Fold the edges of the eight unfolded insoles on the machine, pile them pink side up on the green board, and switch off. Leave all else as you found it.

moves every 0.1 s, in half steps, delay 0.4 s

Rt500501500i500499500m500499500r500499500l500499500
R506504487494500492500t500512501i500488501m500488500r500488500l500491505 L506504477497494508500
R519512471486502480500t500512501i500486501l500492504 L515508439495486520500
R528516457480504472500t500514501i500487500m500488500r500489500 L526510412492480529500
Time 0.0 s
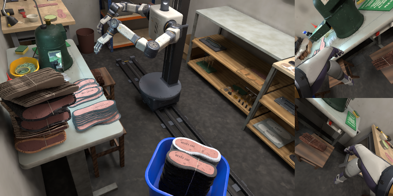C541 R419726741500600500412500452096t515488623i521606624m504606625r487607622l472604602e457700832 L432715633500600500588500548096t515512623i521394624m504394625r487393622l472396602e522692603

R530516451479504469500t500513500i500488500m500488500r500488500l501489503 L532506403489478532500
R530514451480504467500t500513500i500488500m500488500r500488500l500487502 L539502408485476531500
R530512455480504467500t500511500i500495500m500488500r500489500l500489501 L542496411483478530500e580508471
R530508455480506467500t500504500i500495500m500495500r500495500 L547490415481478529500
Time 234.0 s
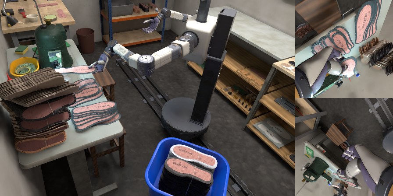C541 R507698716416498446491599511047t515516624i521578625m504578625r488578622l473580610e624698763 L428699544427487433500402518000t515462624i521446626m504448624r487451621l472450610e514674523

L510482537500530500500
R500500500500498500500 L481484559500544500500
L465488577500552500500
R497500501 L463490589500556500500
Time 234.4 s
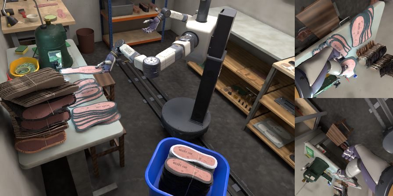C541 R507698716416498446491599511047t515516624i521578625m504577625r488578622l473580610e624698763 L440696541425488435500402518000t515462624i521446626m504448624r487451621l472450610e521672516

L468492597500558500500
L474494605500558500500
L480496612500558500500t499488496r501502499e489498507
R499500502 L490498615499558502500e488498509
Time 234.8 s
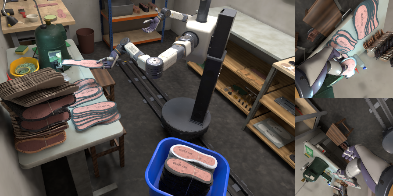C541 R507698716416498445491599511047t515516624i521578625m504577625r488578622l473580610e624698763 L437693555409488461505402517000t515462624i521446626m504448624r487451621l472450610e524671514

R499500502500498500500 L497498618499558502500e485496512
L506500623500558500500
L512500623500556500500
L519504623498556499500
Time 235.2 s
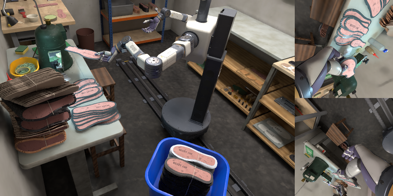C541 R506698716416498445491599511047t515516624i521578625m504577625r488578622l473580610e624698762 L432691574401488495511402514000t515462624i521446626m504448624r488451621l472450610e523671515

R498500499 L526506621500556500500
L533506619500556500500
L538508615500554500500
R499500502 L544508617500556500500e470496532
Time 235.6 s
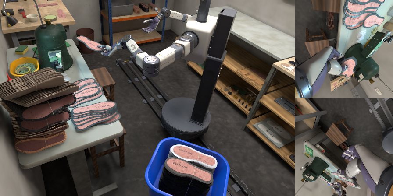C541 R506698717417498445491599511047t515516624i521578625m504577625r488578622l473580610e624698763 L433691603408487537517402508000t515462624i521447626m504448624r488451621l472450610e518671519

R499500502500498500500 L548510612500554500500
R499500502 L553510609500554500500
L560514608500556500500
L565514605500556500500
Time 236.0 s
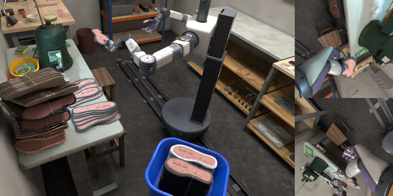C541 R506698717417498445491599511047t515516624i521578625m504577625r488578622l473580610e623698762 L440692625425488565518402503000t515462624i521447626m504448624r488451621l472450610e514673523

R498500499 L568516602500556500500e466490550
Re498498499 L570518596500556500500
L560516578500548500500
L534510543500528500500e483502530
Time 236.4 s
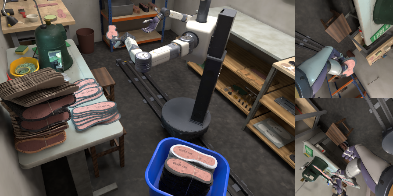C541 R506698717417498444491599510047t515516624i521578625m504577625r488578622l473580610e623698763 L453695651458488590518402495000t515462624i521447626m504448624r488451621l472450610e506672532

L512500515
Li499507497m501502498
hold
hold
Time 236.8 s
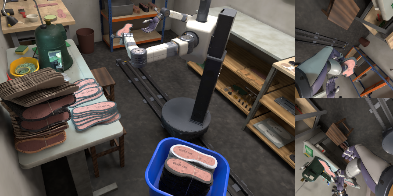C541 R506699717417498444491599510047t515516624i521578625m504578625r488578622l473580610e623698762 L467698668491488599515402489000t515462624i521447626m504448624r488451621l472450610e500672541

R499500502
hold
hold
hold
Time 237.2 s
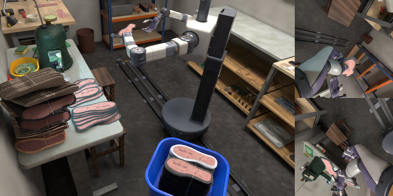C541 R506698717417498444491599510047t515516624i521578625m504578625r488578622l473580610e623698762 L468698669492488599515402489000t515462624i521447626m505448623r488451621l472450610e500671541

hold
hold
hold
Lt500487496m500502500r500501499
